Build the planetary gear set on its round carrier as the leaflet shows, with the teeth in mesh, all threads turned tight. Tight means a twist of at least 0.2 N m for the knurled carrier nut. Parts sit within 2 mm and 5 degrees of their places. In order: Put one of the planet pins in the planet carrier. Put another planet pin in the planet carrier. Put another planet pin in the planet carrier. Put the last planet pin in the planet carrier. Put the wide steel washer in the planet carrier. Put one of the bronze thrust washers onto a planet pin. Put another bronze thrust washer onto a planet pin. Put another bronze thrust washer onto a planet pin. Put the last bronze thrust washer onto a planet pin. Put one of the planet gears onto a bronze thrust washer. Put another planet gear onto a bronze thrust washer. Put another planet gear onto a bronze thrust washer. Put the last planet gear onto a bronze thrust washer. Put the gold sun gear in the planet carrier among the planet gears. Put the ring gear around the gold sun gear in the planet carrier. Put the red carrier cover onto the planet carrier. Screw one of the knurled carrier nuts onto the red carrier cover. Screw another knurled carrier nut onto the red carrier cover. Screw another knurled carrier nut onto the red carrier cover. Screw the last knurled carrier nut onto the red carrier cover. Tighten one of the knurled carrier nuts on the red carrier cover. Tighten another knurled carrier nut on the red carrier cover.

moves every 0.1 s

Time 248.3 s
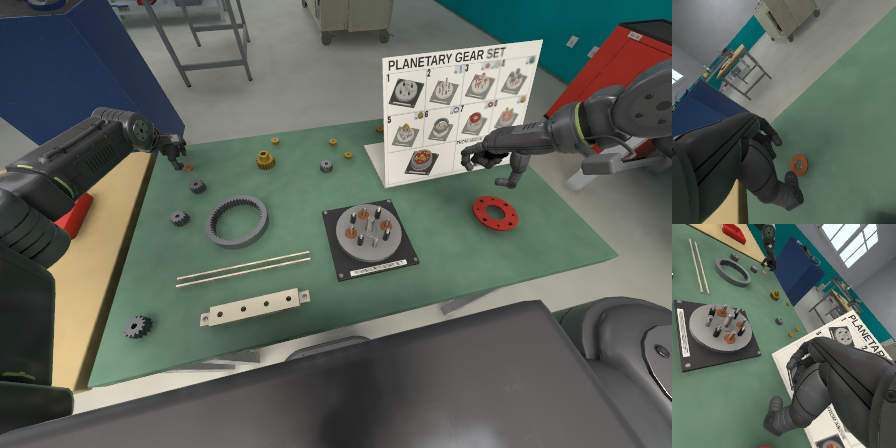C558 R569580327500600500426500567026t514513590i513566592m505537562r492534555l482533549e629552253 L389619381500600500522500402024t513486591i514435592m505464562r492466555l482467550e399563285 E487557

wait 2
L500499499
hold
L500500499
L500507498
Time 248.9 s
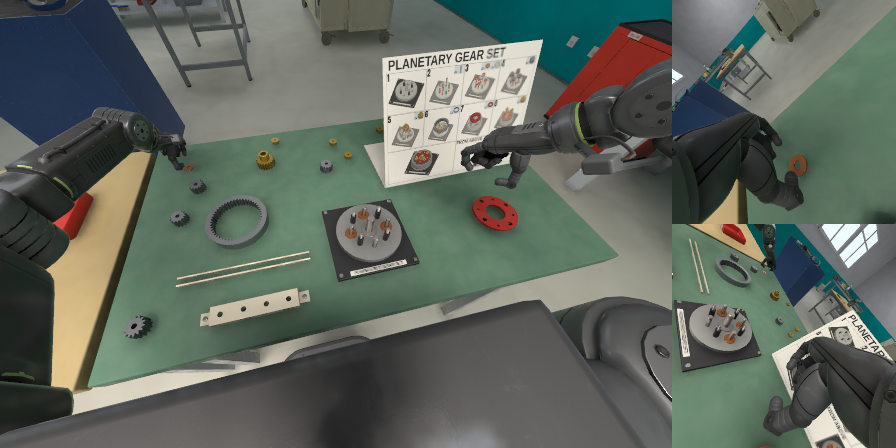C558 R569580327500600500426500567026t514513590i513566592m505537562r492534555l482533549e629552253 L389619381500600500522500402024t513486591i514435592m505464562r492466555l482467550e398563285 E487557

L499514497
L499517497
L499516498
L500510498
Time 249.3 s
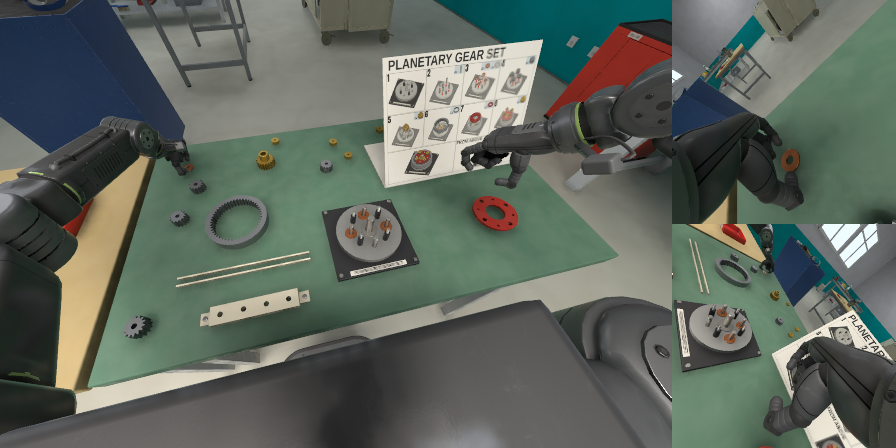C558 R569580327500600500426500567026t514513590i513566592m505537562r492534555l482533549e629552253 L389624381500600500522500402024t513486591i514435592m505464562r492466555l482467550e399566285 E487557

hold
L500501498
hold
Lt501497500i500503500
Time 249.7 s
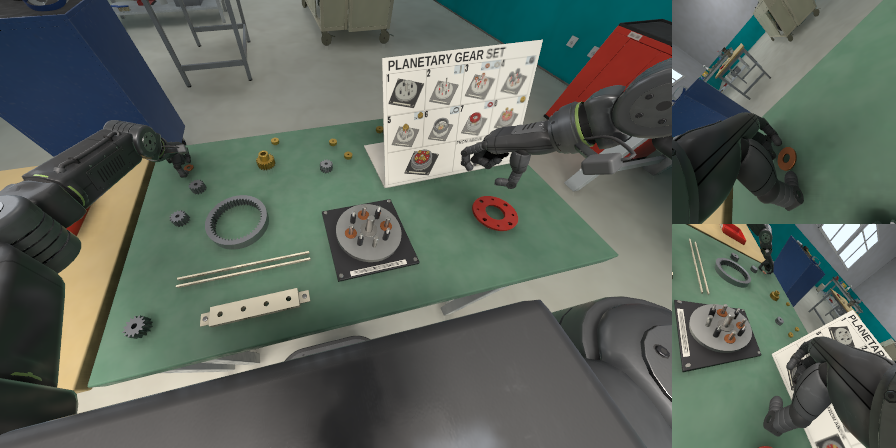C558 R569580327500600500426500567026t514513590i513566592m505537562r492534555l482533549e629552253 L389625381500600500522500402024t513486591i514435592m505464562r492466555l482467550e399567285 E487557

Lt501495500i500505500
hold
Li500505500
Li501505500
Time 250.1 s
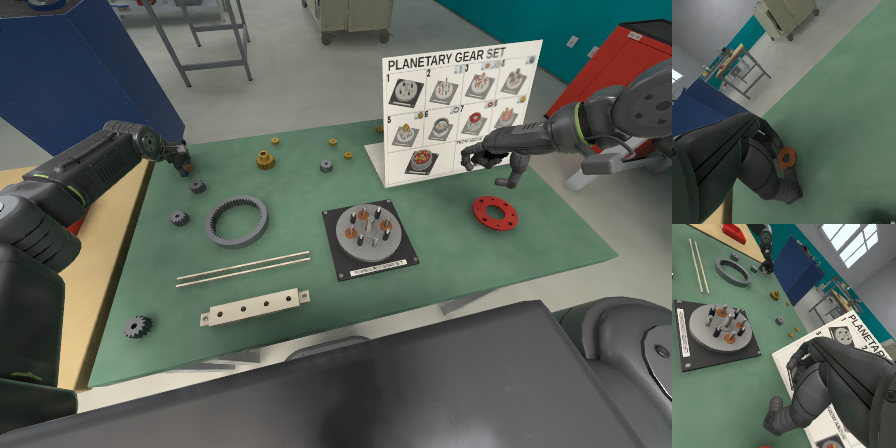C558 R569580327500600500426500567026t514513590i513566592m505537562r492534555l482533549e629552253 L389625381500600500522500402016t514481591i514440591m505464562r492466555l482467550e399567285 E487557

Li501505500
Lt500498500i500505501
Lt500497500i500504501
Lt500496500i500505501
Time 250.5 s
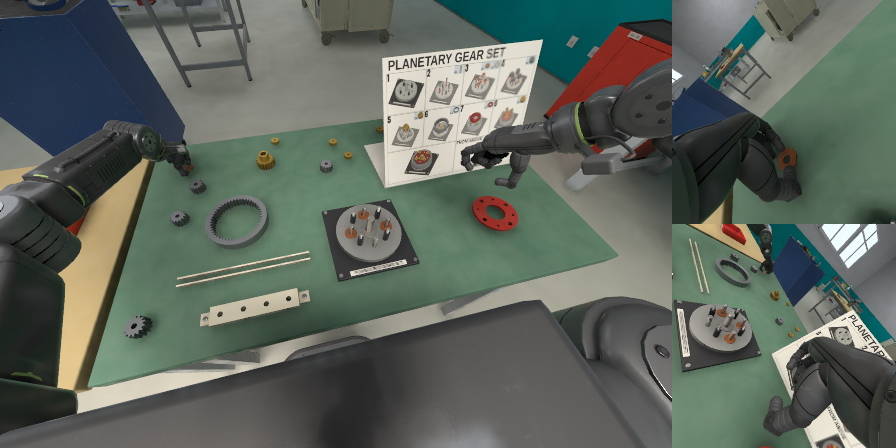C558 R569580327500600500426500567026t514513590i513566592m505537562r492534555l482533549e629552253 L389625381500600500522500402013t514480591i514445592m505464562r492466555l482467550e399567285 E487557

Lt500500499i500501499
Lt500497498i501504498m500500498r500500499l500500499
Li501504497m500500497r500500498l500500498
Lt501495498i501505498
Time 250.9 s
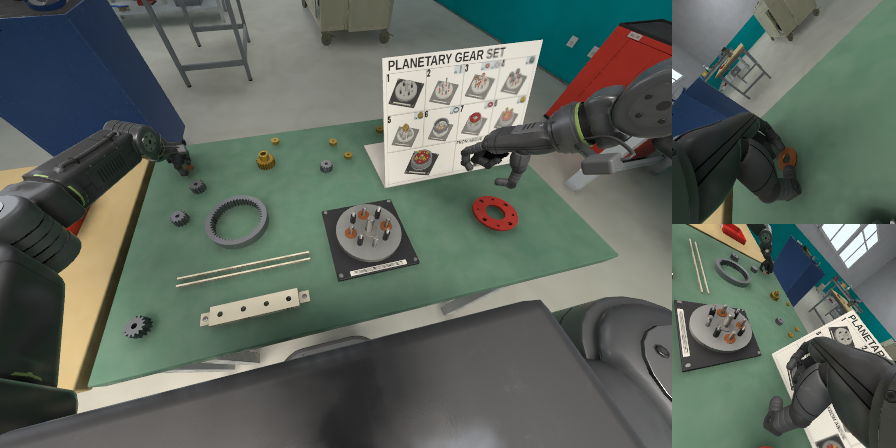C558 R569580327500600500426500567026t514513590i513566592m505537562r492534555l482533549e629552253 L389625381500600500522500402012t514479591i515445592m505464560r492466554l482467549e399567285 E487557

Li501506498m500500497r500500498l501500498
Lm500500497r500500498l501500498
Lr500500498
Lm500500497r500500498l500500498
hold
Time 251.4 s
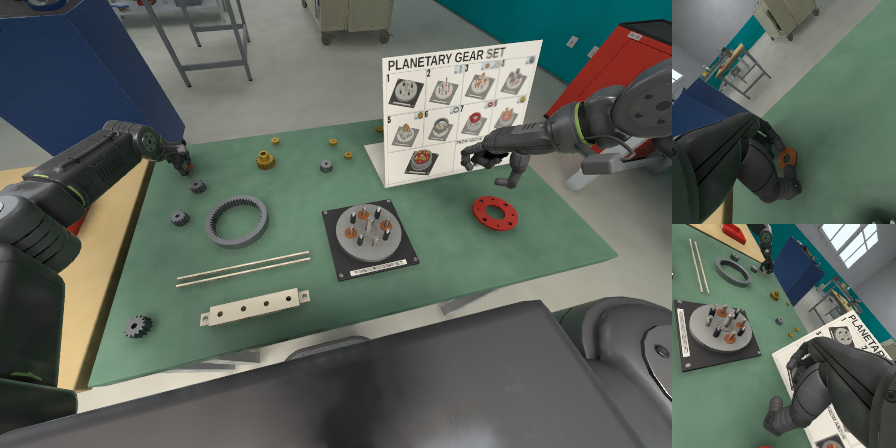C558 R569580327500600500426500567026t514513590i513566592m505537562r492534555l482533549e629552253 L389625381500600500522500402012t515479591i515445592m505464556r492466551l483467546e399567285 E487557

L500499499t500496498m500500497r500500498l500500498
L500494499
L500488499m500499498r500500498l500499498
L500483499
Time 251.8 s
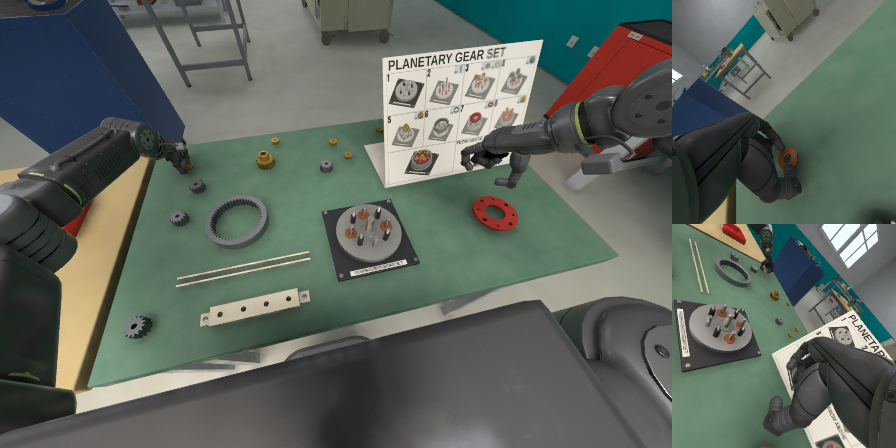C558 R569580327500600500426500567026t514513590i513566592m505537562r492534555l482533549e629552253 L389623381500600500522500402012t515478591i515445592m505463553r492466549l482467544e399566284 E487557

L500479499
L501474498i501507497r499499499l500499499
L503469497
L510460493500502499500e489478491
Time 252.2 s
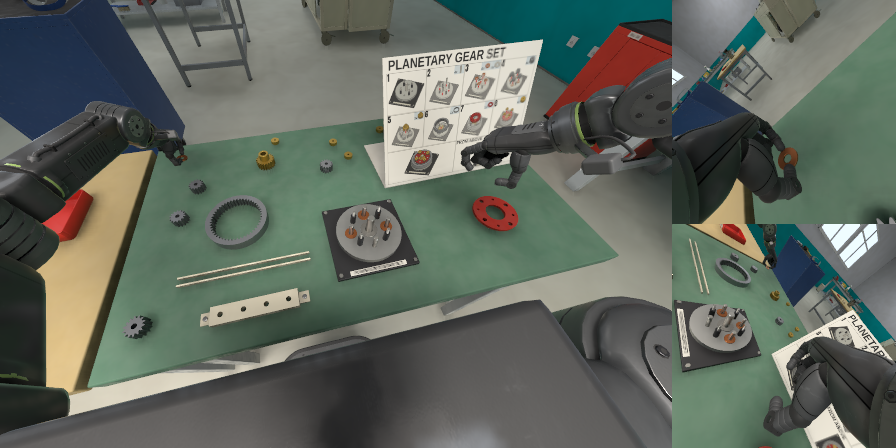C558 R569580327500600500426500567026t514513590i513566592m505537562r492534555l482533549e629552253 L390614381500600500522500402012t515478591i515445592m505463553r491465548l482466543e397562283 E487557

L520454488500503499500
L533456481500505500500t499496498r500499499l500499500
L543465476500507500500
L551478472500508500500
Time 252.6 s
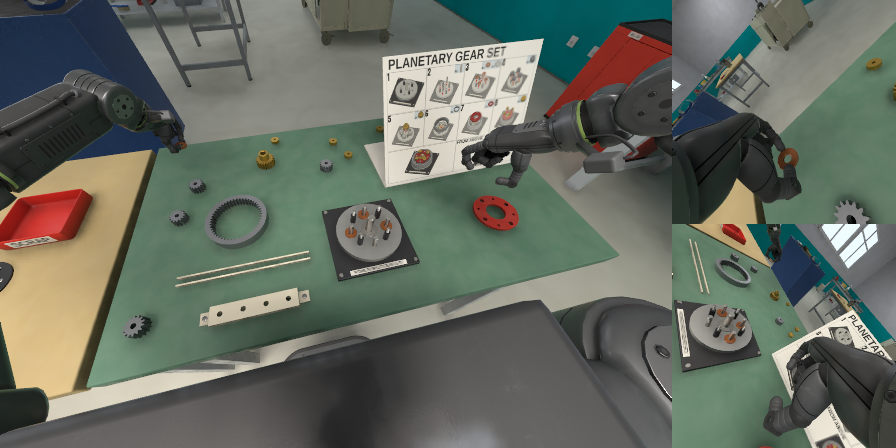C558 R569579327500600500426500567026t514513590i513566592m505537562r492534555l482533549e629552253 L402599375499600501516501401012t514478591i515445592m505463553r491464547l482465543e391553278 E487557

L555488470499508499500
L557495469499509499500e492493489
L557498468499509499500
L558500468499509499500
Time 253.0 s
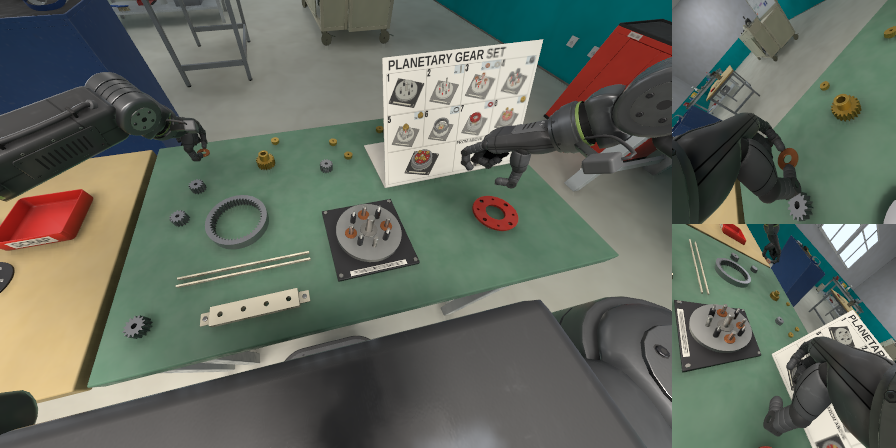C558 R569580327500600500426500567026t514513590i513566592m505537562r492534555l482533549e629552253 L421598364500600501506501400012t514478591i515445592m505463553r491464547l482465543e387551273 E487557

L558500468499509499500
L558500469499509499500
L557500469499509499500
L557500469499509499500e508497510
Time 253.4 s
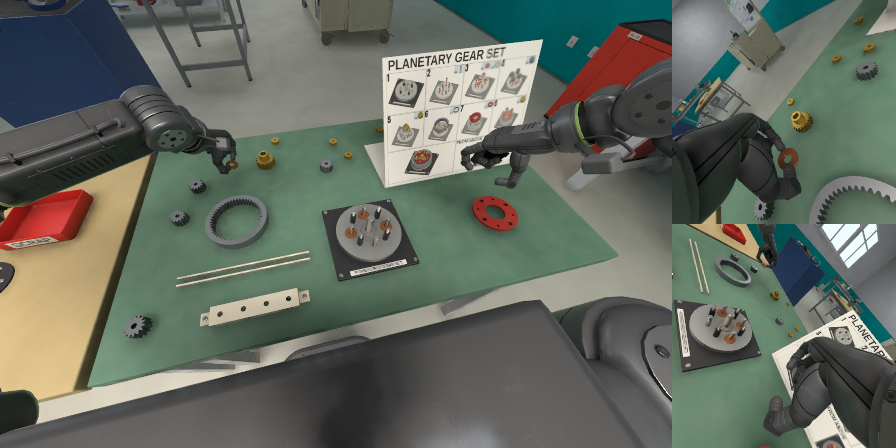C558 R569580327500600500426500567026t514513590i513566592m505537562r492534555l482533549e629552253 L441598354500600500495500400012t514478591i515445592m505463553r491464547l482465543e388551274 E487557

L558500468500509500500e511495513
L558500468500509500500
L558500468499509500500
L557499469499509499500
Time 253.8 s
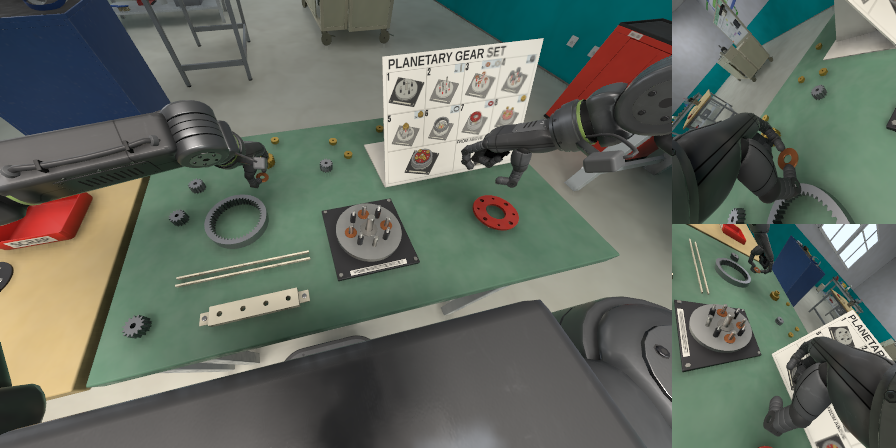C558 R569579327500600500426500567026t514513590i513566592m505537562r492534555l482533549e629552253 L462597343499600500485500401012t514478591i515445592m505463553r491464547l482465543e392549279 E487557

L557499469499509499500
L557499469500509499500e527491524
L557499469500509499500e533481525
L556500469500509499500e537473524
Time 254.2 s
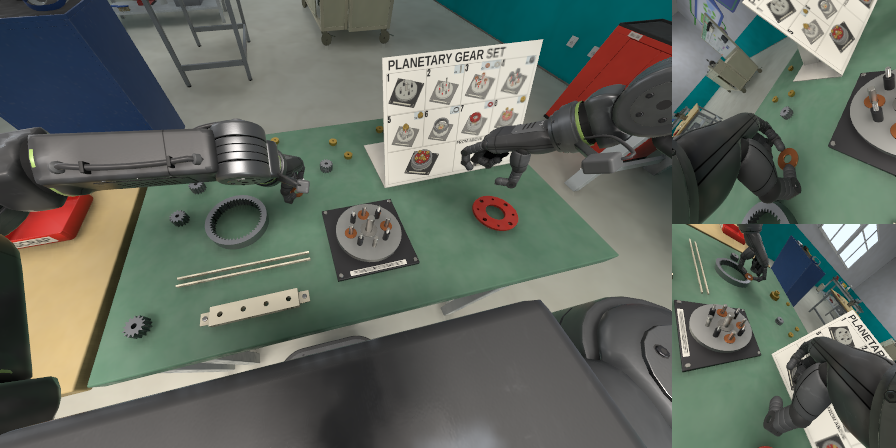C558 R569580327500600500426500567026t514513590i513566592m505537562r492534555l482533549e629552253 L482598332500600500474500403012t514478591i515445592m505463553r491464547l482465543e401547288 E487557

L556500468499509500500e541476524
L556500468500509500500e545473522
L556499469500509500500e549480521
L555500469500509499500e550489519
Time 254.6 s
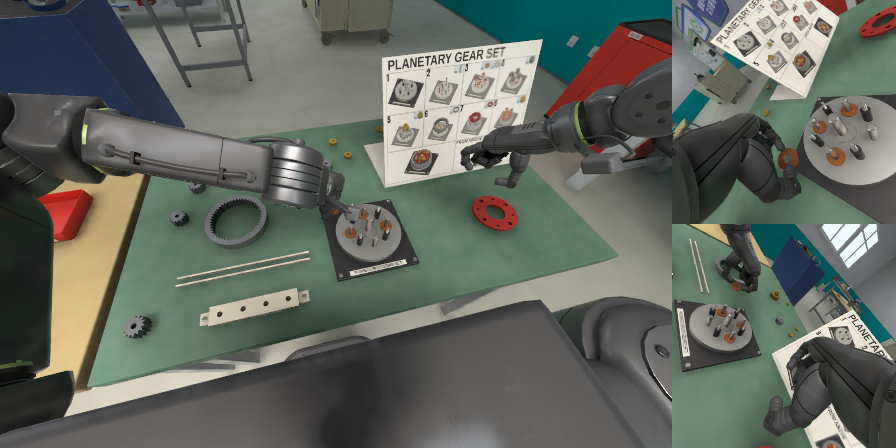C558 R568580327500600500426500567026t514513590i513566592m505537562r492534555l482533549e629552253 L502598322500600500464500407012t514478591i515445592m505463553r491464547l482465543e417538296 E487557

L555500469500508499500e551496517
L551506471500508499500e549502515
L545513475500507500500e550495510
L530519482e535498507
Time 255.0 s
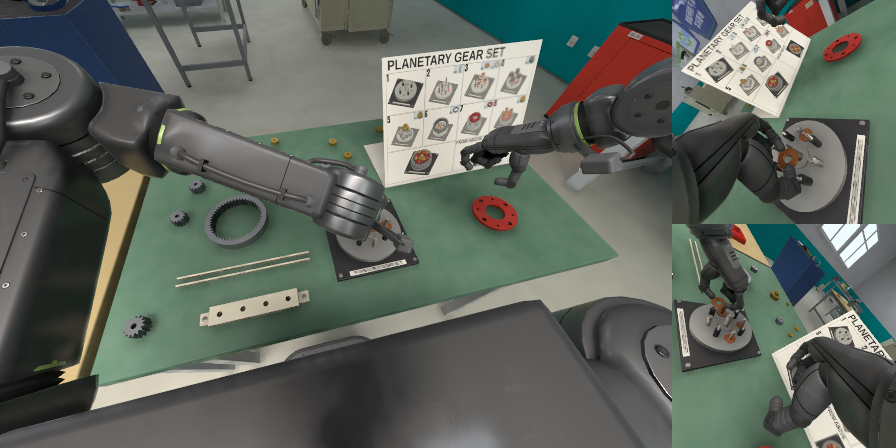C558 R568580327500600500426500567026t514513590i513566592m505537562r492534555l482533549e628552253 L520601312500600500455500411012t514478591i515445592m505463553r491464547l482465543e435537301 E487557

L514522491e521504504
L503516496500501499500e506509503
Le502505501
L499501499
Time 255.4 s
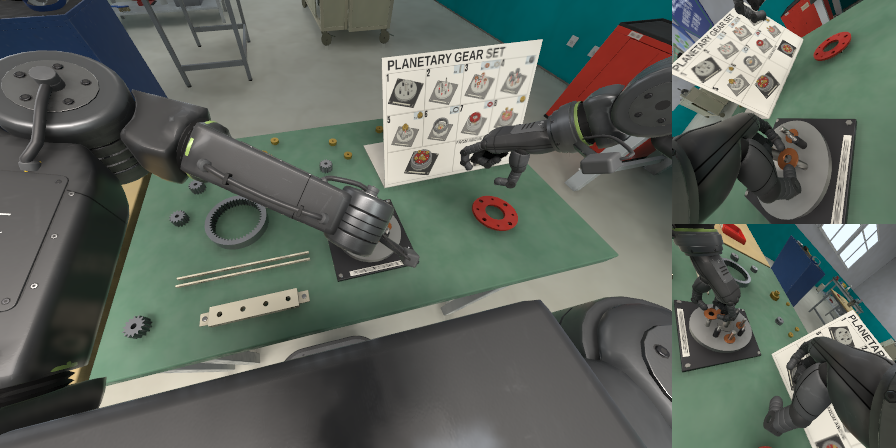C558 R568580327500600500426500567026t514513590i513566592m505537562r492534555l482533549e629552253 L522606311500600500454500411012t514478591i515445592m505463553r491464547l482465543e440538302 E487557

hold
hold
L499499499499500499500
L499500499497500494500
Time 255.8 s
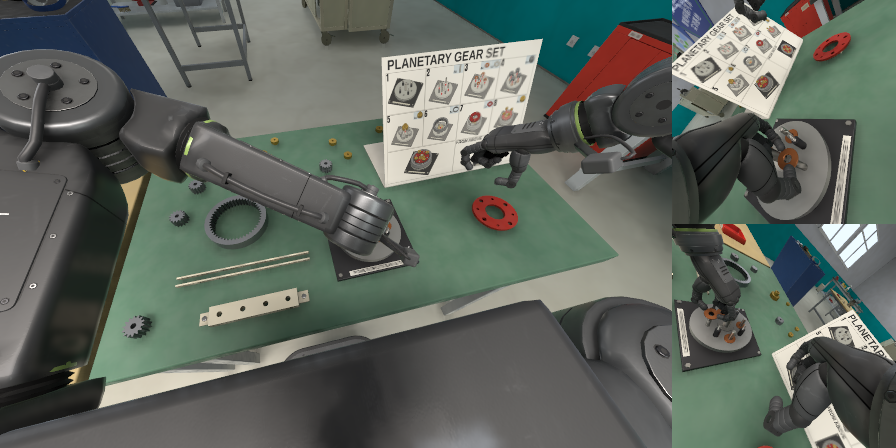C558 R568580327500600500426500567026t514513590i513566592m505537562r492534555l482533549e628552253 L522606311501600499454500411012t514478591i515445592m505463553r491464547l482465543e440538302 E487557

L499501499495500490500
L499503499496500490500
L498504500497500493500
L499504500
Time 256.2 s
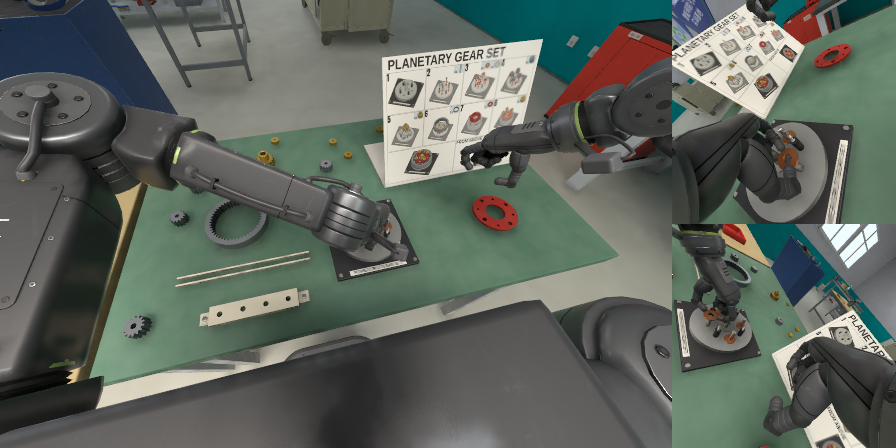C558 R568579327500600500426500567026t514513590i513566592m505537562r492534555l482533549e629552253 L523607311511599495454500411012t514478591i515445592m505463553r491464547l482465543e435542302 E487557

L500504499499500498500
L500504499
L499505499
hold
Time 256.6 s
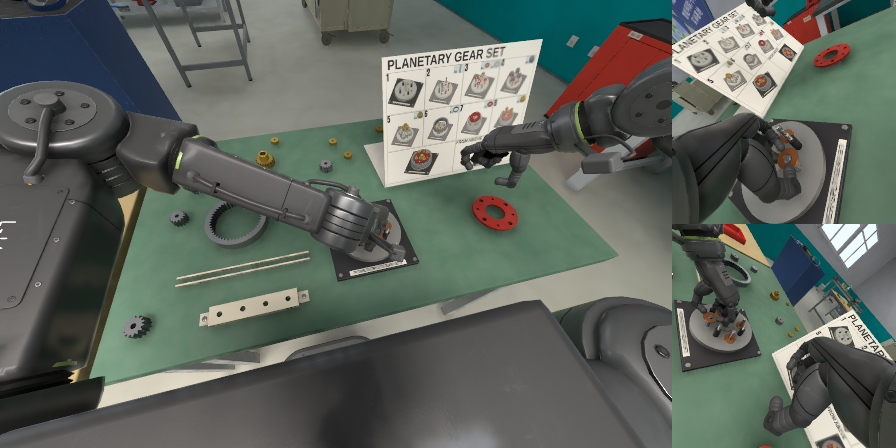C558 R568580327500600500426500567026t514513590i513566592m505537562r492534555l482533549e628552253 L523609311512599494454500411012t514478591i515445592m505463553r491464547l482465543e434544303 E487557

hold
hold
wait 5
Lt500498499i501504498
Lt499500500i500501500
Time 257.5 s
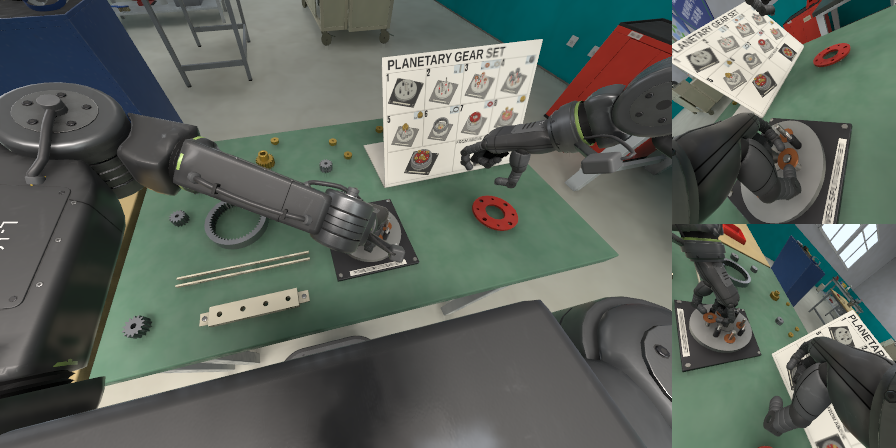C558 R568580327500600500426500567026t514513590i513566592m505537562r492534555l482533549e628552253 L523609311512599494454500411012t514478591i515445592m505463553r491464547l482465543e434544303 E487557

Lt500501500i500499500
Lt500502500i500498500
Lt500503500i500497500
Li499496500m500501503r500501502l500500501
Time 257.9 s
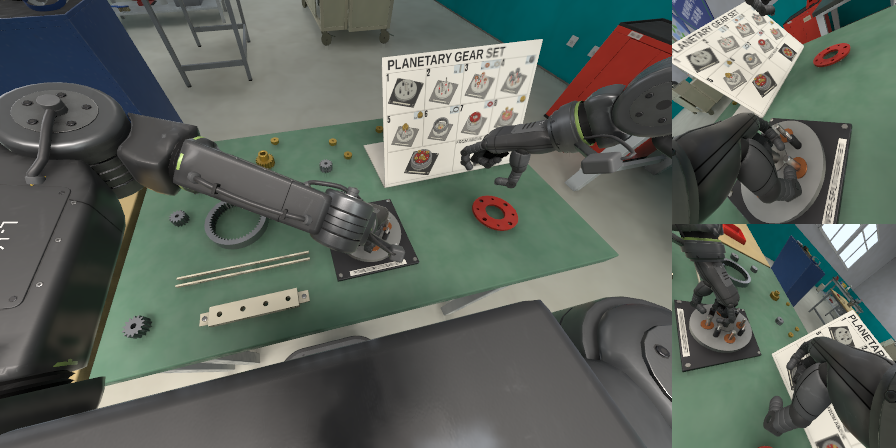C558 R568580327500600500426500567026t514513590i513566592m505537562r492534555l482533549e628552253 L523609311512599494454500411015t514480591i515443592m505463553r491464547l482465543e434544303 E487557

Lm500501506r500502505l500502504
Lt500500499m500501506r500500504l500501503
Lm500500505r500500503l501502504
Lm500500504r500500502l501501503
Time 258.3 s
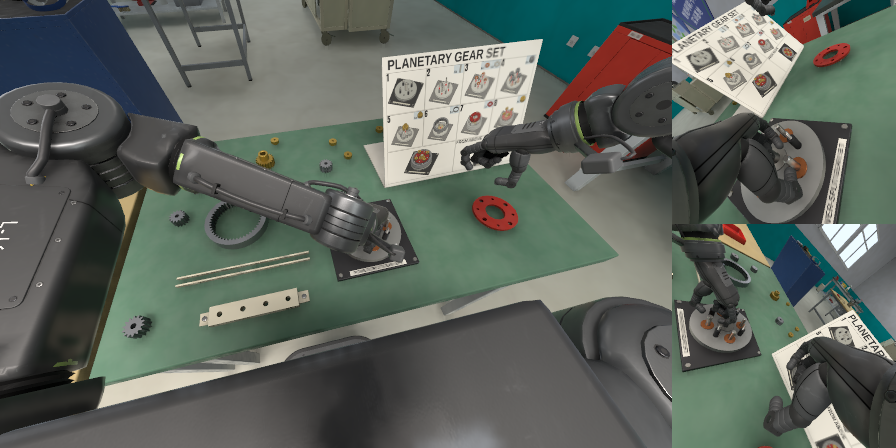C558 R568580327500600500426500567026t514513590i513566592m505537562r492534555l482533549e629552253 L523609311512599494454500411017t514481590i514440592m505464559r492465551l481466546e434544303 E487557

L499500499m500500502r500500502
Lm500499502r500500503
Lr500500503l500500501
Lr500500504
L499497500r500500504
L499491500
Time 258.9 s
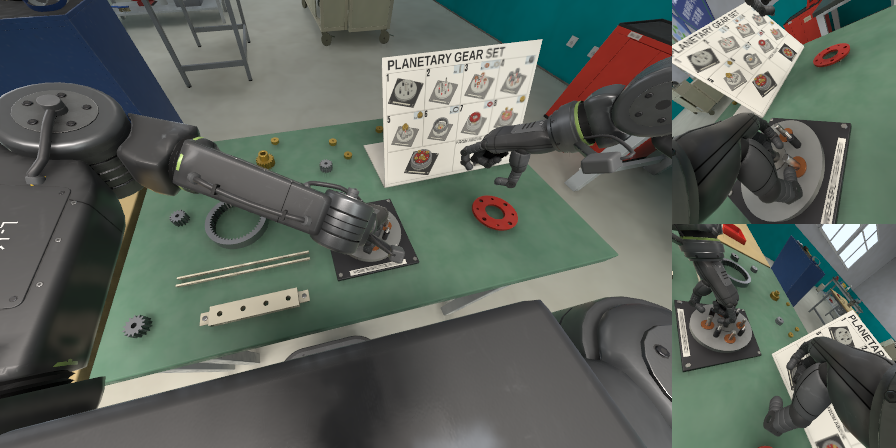C558 R568579327500600500426500567026t514513590i513566592m505537562r492534555l482533549e629552254 L523609311512599494454501411017t514481590i514440592m505463562r492467555l482467549e434544303 E487557

L499483500
L499477499i500500499r500499500
L499475498r500500499e498481496
L499477498r500500498l500500501
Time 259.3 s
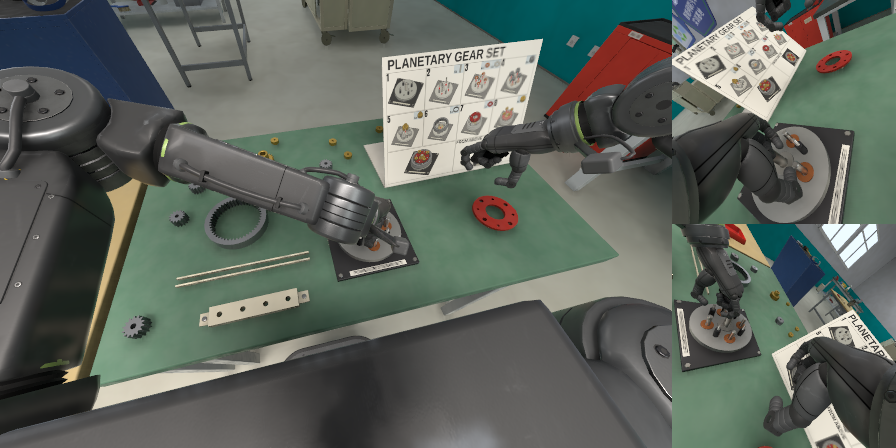C558 R568580327500600500426500567026t514513590i513566592m505537562r492534555l482533549e628552253 L522602311512599494454500411017t514481590i514440591m505463562r492466557l482467549e433539302 E487557

L500484498
hold
hold
L499499499
hold
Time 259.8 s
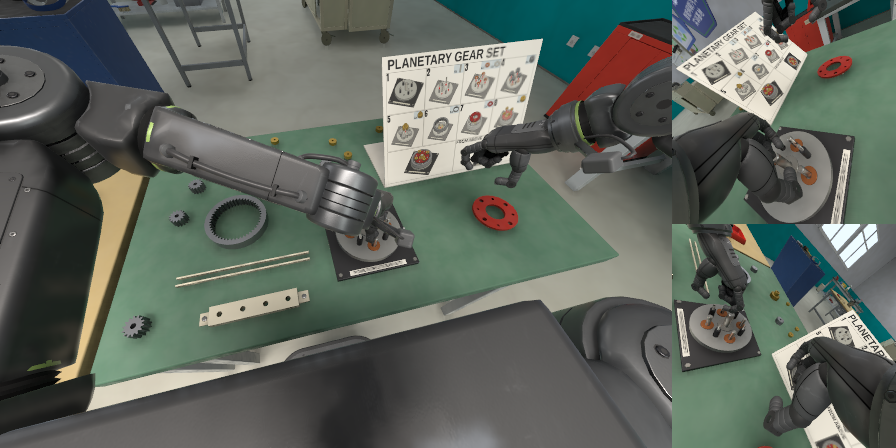C558 R568579327500600500426500567026t514513590i513566592m505537562r492534555l482533549e628552253 L522598311512599494454500411017t514481590i514440591m505463562r492466555l482467550e432536301 E487557

hold
Lt500500501i500499502
Lt501504507i499493508
Lt500515513i498482513
Lt500524513i499477511
Lt500525507i500481505
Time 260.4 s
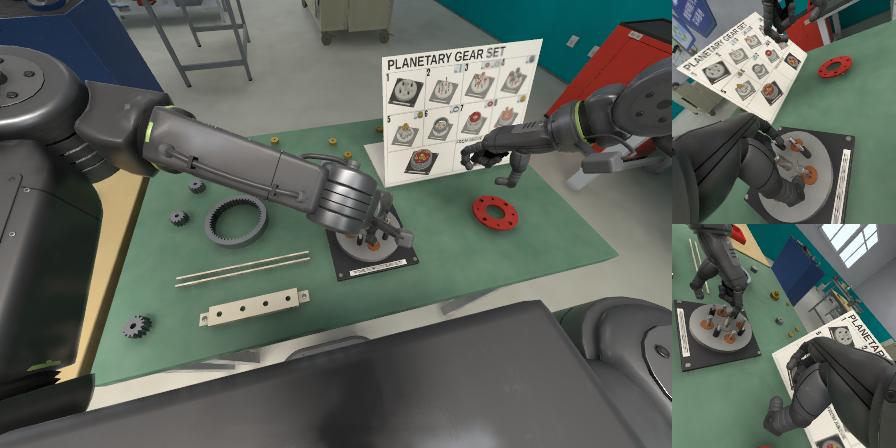C558 R568579327500600500426500567026t514513590i513566592m505537562r492534555l482533549e628552253 L522598311512599494454500411039t514494603i512422604m505463562r492466555l482467550e432536301 E487557

Lt499516500
Lt499507498i501495499
hold
Lt499501500
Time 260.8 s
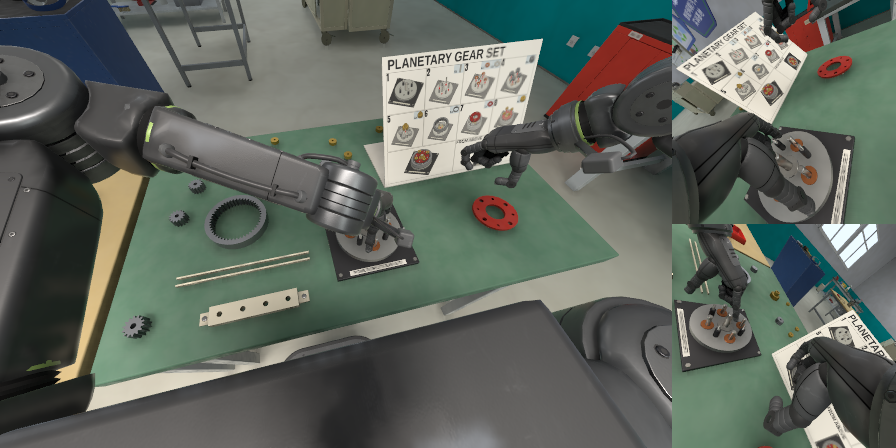C558 R568579327500600500426500567026t514513590i513566592m505537562r492534555l482533549e628552253 L522598311512599494454500411060t513510603i513412604m505463562r492466555l482467550e432536301 E487557

hold
L499499500t500493502i500502501
L496499507501500501500t500487501i500508501
L492499517501499502500t500485501i500512501
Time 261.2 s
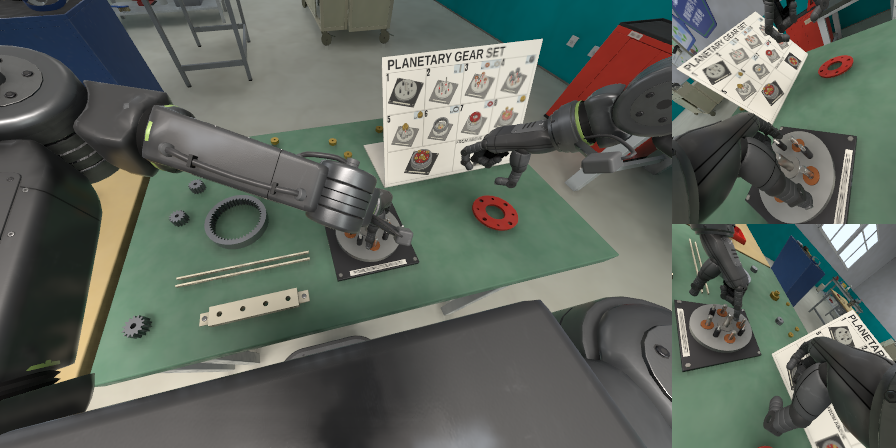C558 R568579327500600500426500567026t514513590i513566592m505537562r492534555l482533549e628552253 L522598312512599494454500411049t513502605i513417605m505463562r492466555l482467550e432536301 E487557

L487500531502498503500t500489500i500512500
L482500543502497505500t500499500i500503500
L479499551503497506500t500493500i500509500m500501498r500500498l501500498e494497498
L477499555503497506500t500499500i500501500m500501500r500500501l501500500e496496498
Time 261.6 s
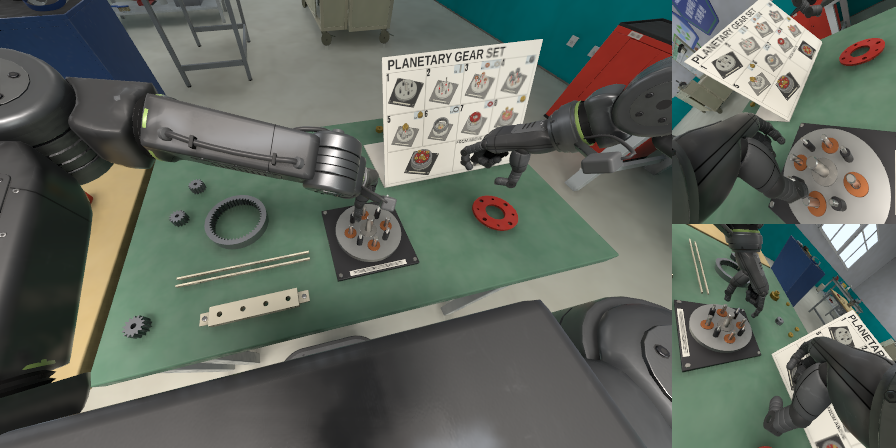C558 R568580327500600500426500567026t514513590i513566592m505537562r492534555l482533549e629552253 L516598328506600497457500410036t513494605i513428606m505463562r492466554l482467549e429536300 E487557

L476499557503496506500t500493500i500506500m500500499r500499500l500500499e498498499
L476499557503496505500t500501500i499500500m500500501r500500501l500500501e499501500
L475499557503496503500t500499500i500503500
L475499558502496502500t500502500i500499500
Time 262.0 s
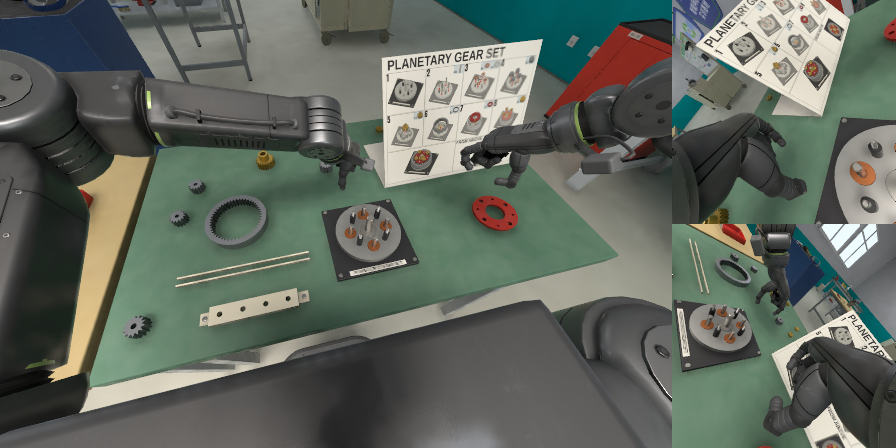C558 R568580327500600500426500567026t514513590i513566592m505537562r492534555l482533549e628552253 L507598349500600499461499408033t513492605i513430605m505464562r492466555l482467550e429536300 E487557

L475499558501496501500i500499500
L476499558501496500500
L476503557e512516506
L477508555501497500500e517520507
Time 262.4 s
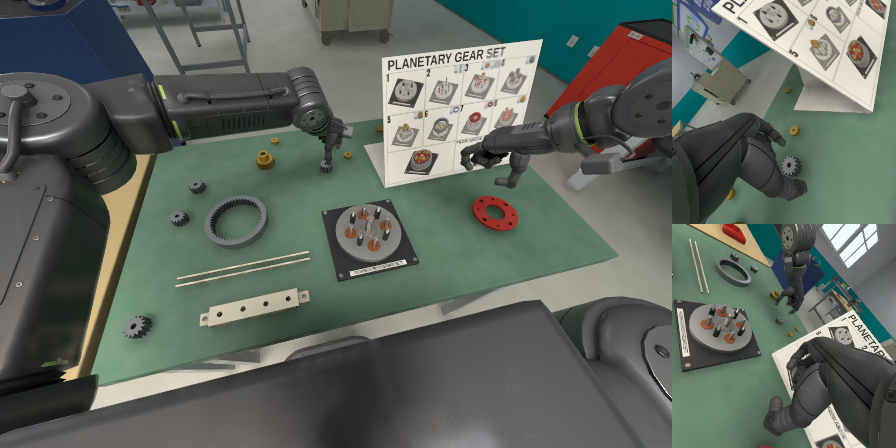C558 R568580327500600500426500567026t514513590i513566592m505537562r492534555l482533549e629552253 L499599369500600499465499407034t513493605i513429605m505464562r492466555l482467550e431541301 E487557

L480522545501497500500e517524506
L486535532e516528505
L492538517
L497532506502499500500
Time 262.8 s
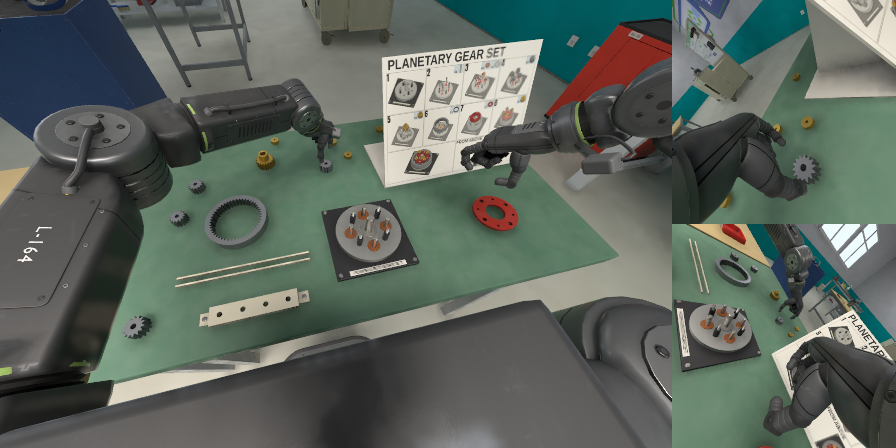C558 R568580327500600500426500567026t514513590i513566592m505537562r492534555l482533549e629552253 L494610380500600499467499406034t513493605i513429605m505464562r492466555l482467550e436550303 E487557

L499519500
L500509498
hold
hold
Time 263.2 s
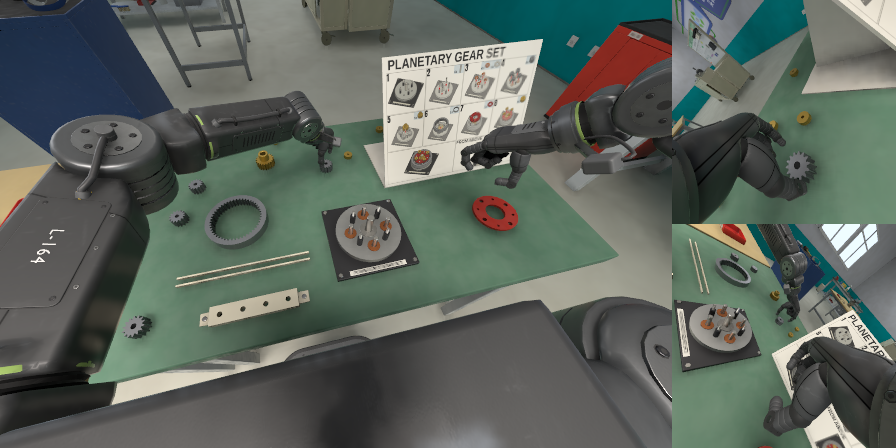C558 R568580327500600500426500567026t514513590i513566592m505537562r492534555l482533549e629552253 L494613380500600500467500406034t513493605i513429605m505464562r492466555l482467550e437553304 E487557

hold
L499506498
L498512498
L498516498
L499515498
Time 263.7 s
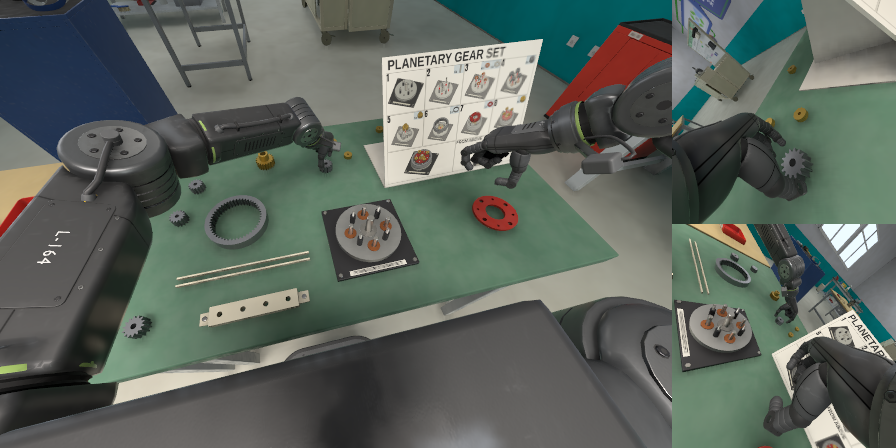C558 R568580327500600500426500567026t514513590i513566592m505537562r492534555l482533549e629552253 L494617380500600500467500405034t513493605i513429605m505464562r492466555l482467550e437555304 E487557

L499510498
L499505498
hold
Lt500498500i500502500
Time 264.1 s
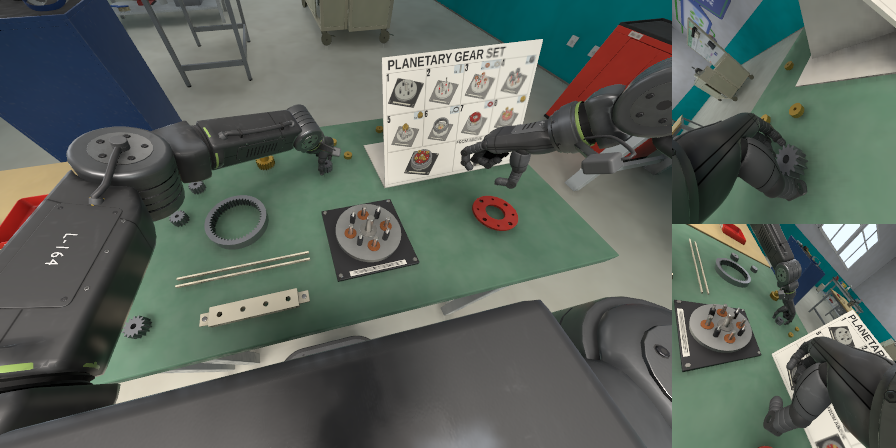C558 R568580327500600500426500567026t514513590i513566592m505537562r492534555l482533549e629552253 L494620380500600500467500406034t513493605i513429605m505464562r492466555l482467550e437557304 E487557

Lt500496500i500504500
Li500505500
Lt500497500i500505500
Lt500497500i500505500
Lt500496500i500505500
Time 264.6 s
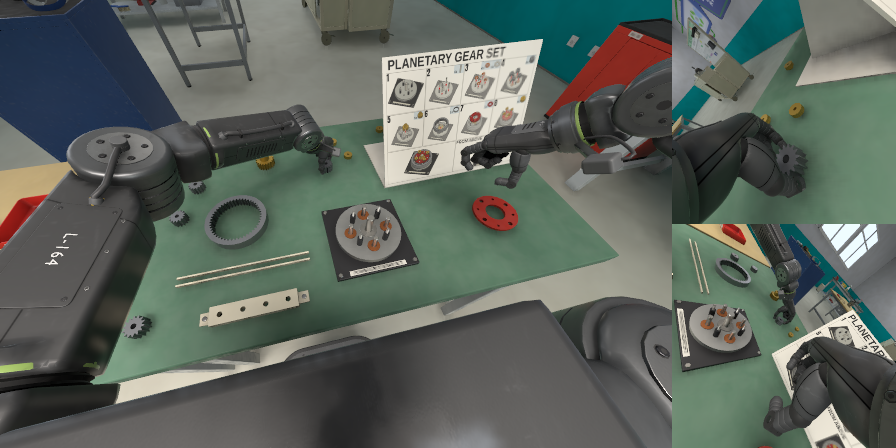C558 R568580327500600500426500567026t514513590i513566592m505537562r492534555l482533549e629552253 L494620380500600500467500406027t513489605i513435605m505464562r492466555l482467550e437557304 E487557

Li500505500
Lt500496500i500505500
Lt500495500i500501500
hold
Lt500494499i501508499
Lt501484496i502520495m500500498r500500498l500500498
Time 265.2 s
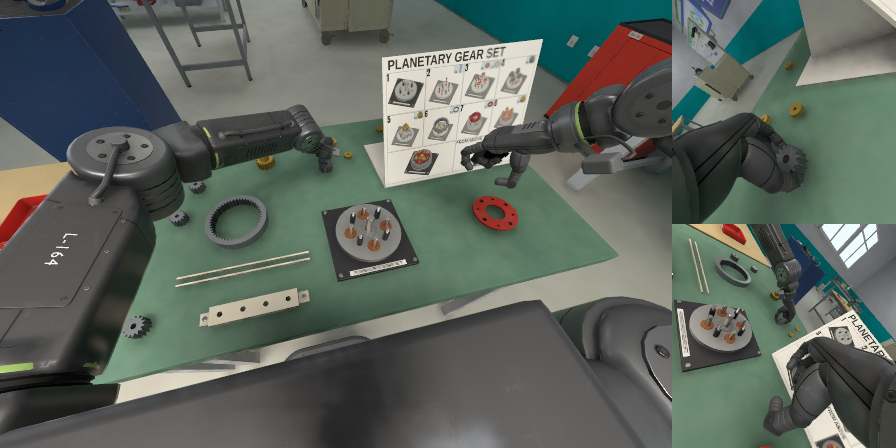C558 R568580327500600500426500567026t514513590i513566592m505537562r492534555l482533549e629552253 L494620380500600500467500406020t513484605i513438606m505464562r492466555l482467550e437556304 E487557

Lt502474491i504529489m500500497
Lt502472490i504529488r500500497l501500498
Lt503470490i505529488m500500497l501499498
Lm500500497r500500498
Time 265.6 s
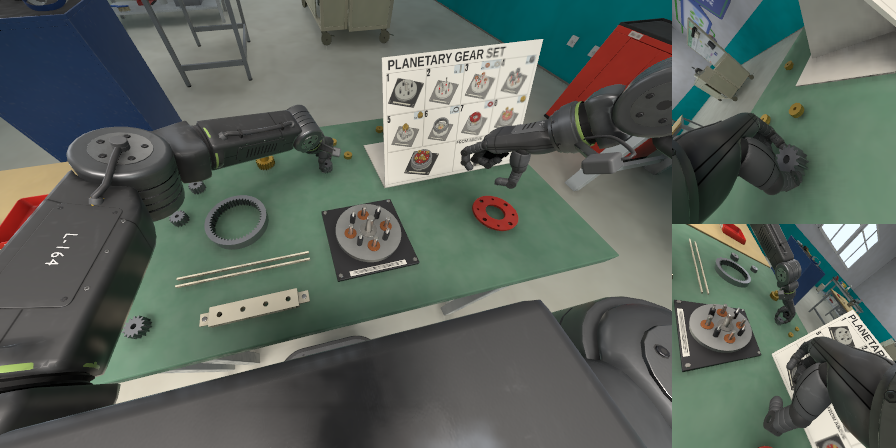C558 R568580327500600500426500567026t514513590i513566592m505537562r492534555l482533549e629552253 L494620380500600500467500406016t513482604i514442605m505464559r492466553l483467548e437557304 E487557

Lr500500498l500500498
Lm500500497r500500498l500500498
hold
Lm500500497r500500498l500500498
L500497499
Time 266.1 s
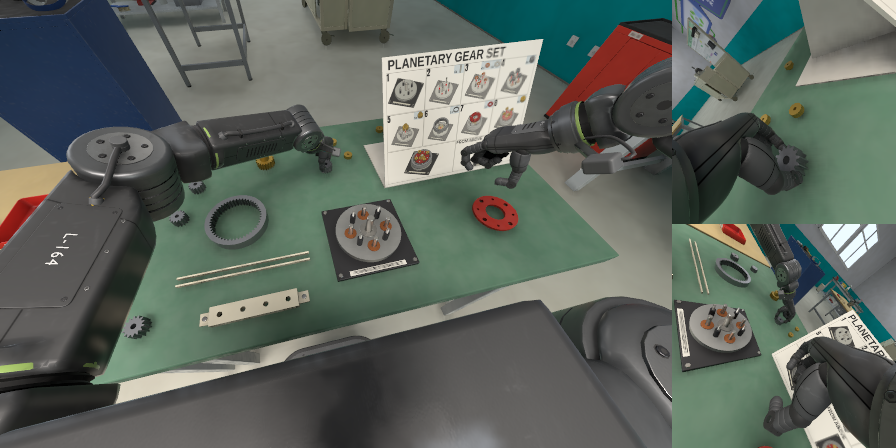C558 R568580327500600500426500567026t514513590i513566592m505537562r492534555l482533549e629552253 L494620380500600500467500406017t513482604i512443605m505463555r492466550l482467545e437557304 E487557

L500489499
L500479499t502470490m500499499r500499498l500499499
L500467497
L501459494e496475499
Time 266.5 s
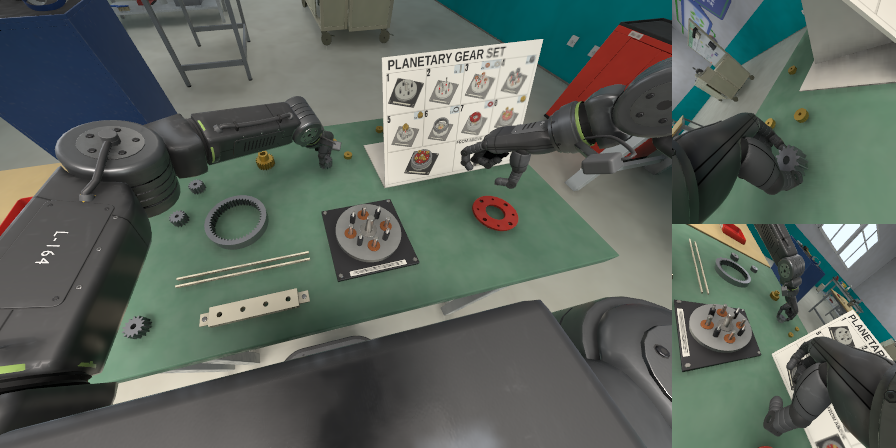C558 R568580327500600500426500567026t514513590i513566592m505537562r492534555l482533549e629552253 L494614380500600500467500406017t513482605i512443605m505463553r492466548l482466544e436554303 E487557

L506452484500501500500
L512452472500502500500
L520461457500503500500r499499499l500499499
L524473447499504500500
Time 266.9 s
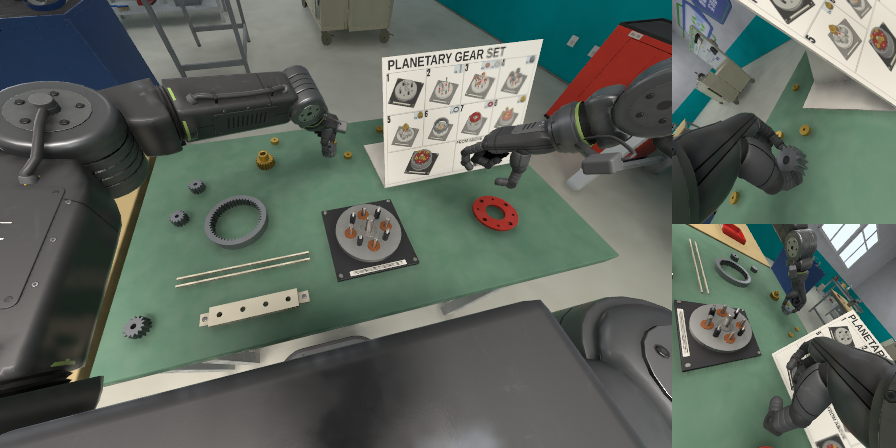C558 R568580327500600500426500567026t514513590i513566592m505537562r492534555l482533549e629552253 L498599372500600501466501406017t513482605i512443605m505463553r492465548l482465543e432542302 E487557

L527485442499504500500e494478494
L528493440499504500500e497482495
L529498438499504500500e503485497
L529500438499504500500e507489499
